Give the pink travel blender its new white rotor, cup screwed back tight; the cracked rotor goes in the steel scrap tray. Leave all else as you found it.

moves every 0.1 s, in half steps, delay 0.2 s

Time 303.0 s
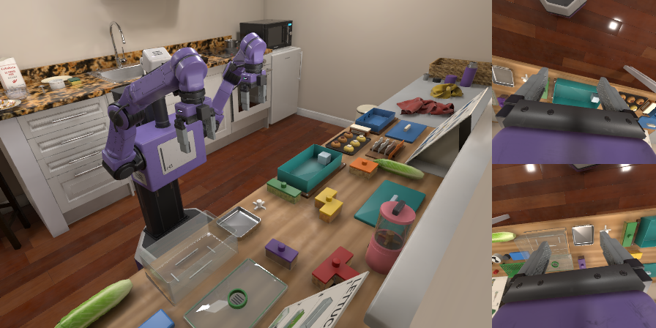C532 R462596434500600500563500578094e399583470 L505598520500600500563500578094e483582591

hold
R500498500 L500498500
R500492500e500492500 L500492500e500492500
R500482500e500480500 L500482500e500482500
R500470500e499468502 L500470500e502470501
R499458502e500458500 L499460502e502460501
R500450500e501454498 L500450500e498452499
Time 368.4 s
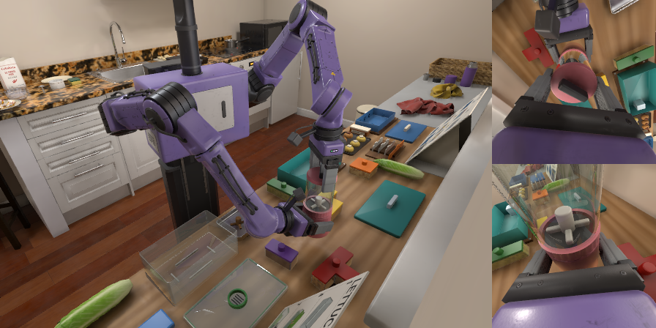C532 R549642405579538548551500414083e457553395 L546609403501600500503500600076e547522481

L500498500500636503500e556546511
L498500501498638501500
L498500501498638501500e552550510
L500500500500638503500
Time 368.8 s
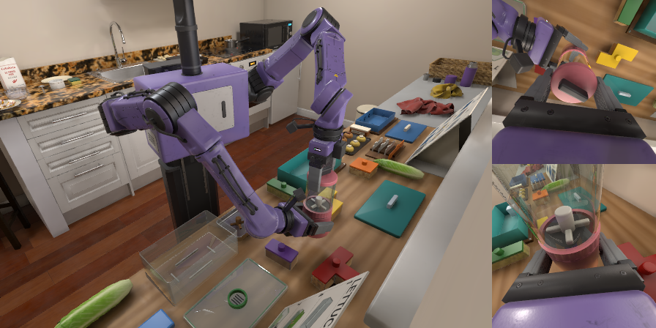C532 R549642405579538548551501414083e457553395 L546610403501600500575499566076e557529482

L500500500500638503500e542552504
L500500500500638503500
L498500501500636503500e534550504
L498498501500634503500
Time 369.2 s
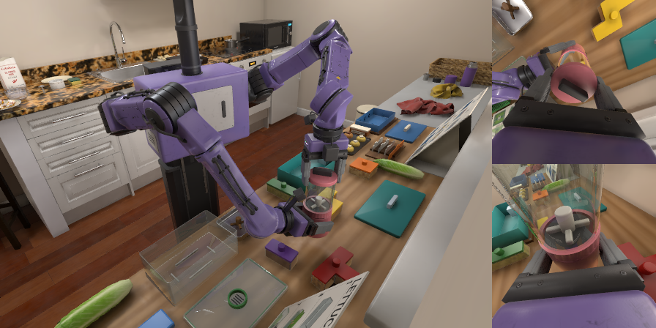C532 R549642405579538548551501414083e457553395 L546610403501600500599499489076e564537483

L498498501501634502500e526548500
L498500501501636502500
L498500501501638502500
L498500501501638502500e519546498
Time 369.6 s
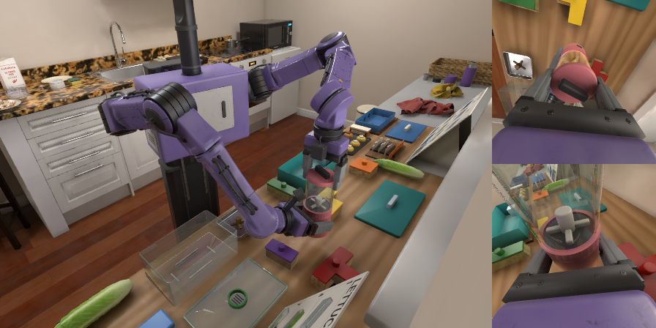C532 R549641405579538548551501414083e457553395 L546610403501600500561499421076e569545484

L498500501501638502500
L497500503501638502500
L500500503501638502500e512544493
L500500503502638499500
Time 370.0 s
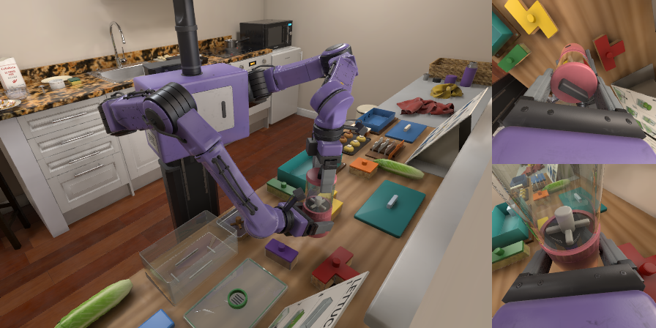C532 R549642405579538548551501414083e457553395 L546610403500600499482499402076e572553484

L500500503502638499500
L500500503502638499500e508542494
L500500503502634499500
L501500502502626499500
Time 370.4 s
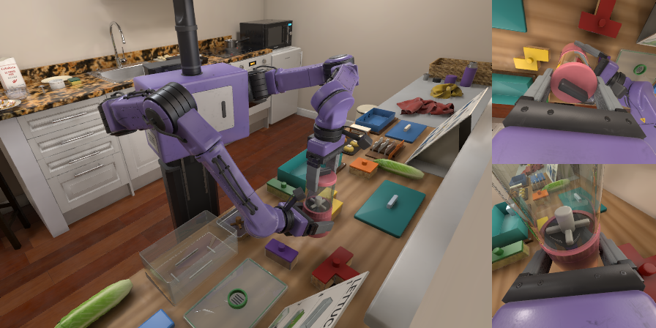C532 R549642405579538548552500414083e457553395 L546610403500600499416499446076e574560483

L501500502500606497500e502532493
L501498502500584497500
L501498502500568497500
L501498502500560497500
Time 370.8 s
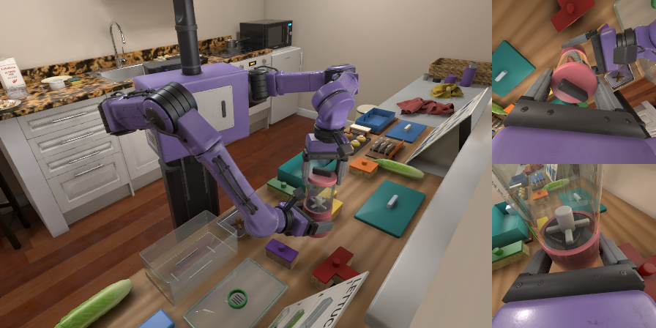C532 R549642405580538547551500414083e457553395 L546610403499600500401499515076e574566482

L500498503500550497500
L498498501499538498500
L498498501
L498498501499518498500
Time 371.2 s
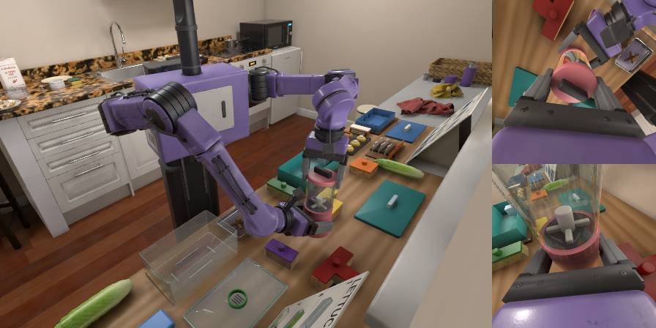C532 R549642404581538545549499413083e457553395 L546610403499600500410499544077e574568482

hold
hold
hold
R497496505502490499511
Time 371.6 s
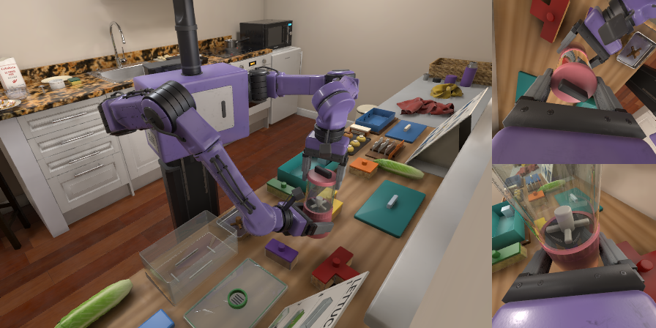C532 R549642404581538544548500412083e457553395 L546611403499600500413499549076e574568482

hold
hold
L498496501500502500500
R493500498 L498494501500498500500
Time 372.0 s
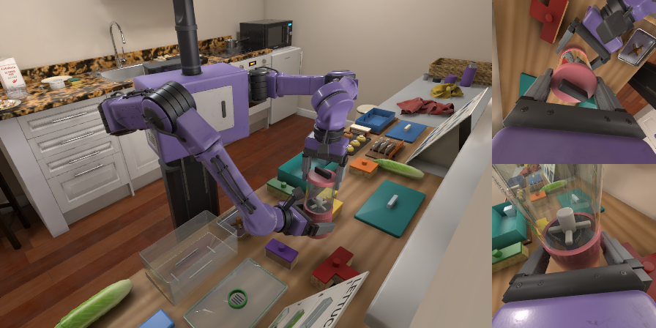C532 R549641405580537546550500414094e457553395 L546611403500600500415500553076e574569482

R482496491 L498494501500494500500
R466488481 L497494500500490500500
R448482470 L499494498500488500500
R442480467 L497494500500490500500
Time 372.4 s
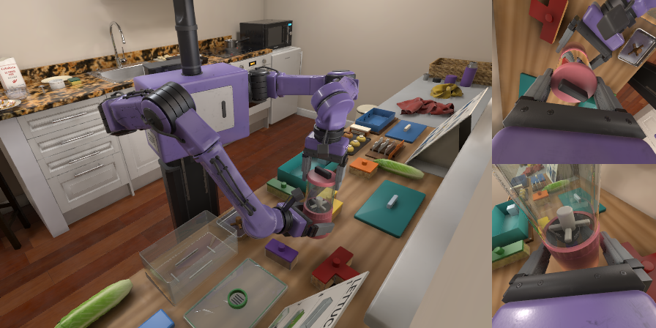C532 R546641403580537548551500414094e456552394 L546611403500600500414500550076e574568482

R449482469 L498496501
R466488481
R482494491
hold
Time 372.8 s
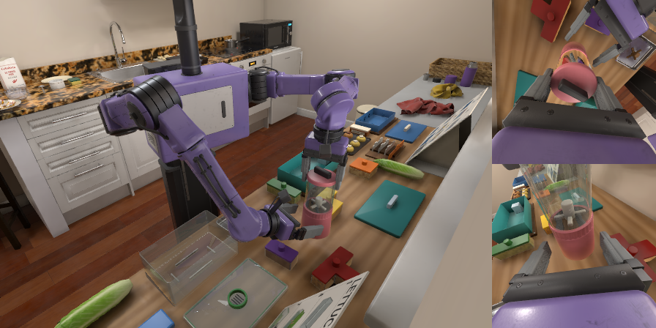C532 R538638398580537548551500414094e450548390 L546611403500600500411500546076e574568482

hold
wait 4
L500492500
hold
hold
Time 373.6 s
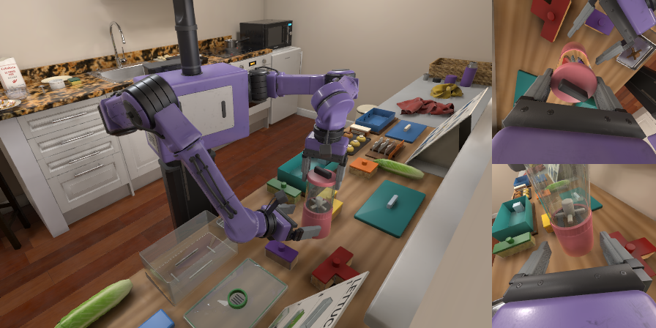C532 R537638398580537548551500414094e449548390 L546611403500600500411500546076e574568482

hold
R488486494e497484505 L507484497500490500500e497496497
R476470486 L518472491500476500500e496488495
R459446474 L540462480500454500500e492474491
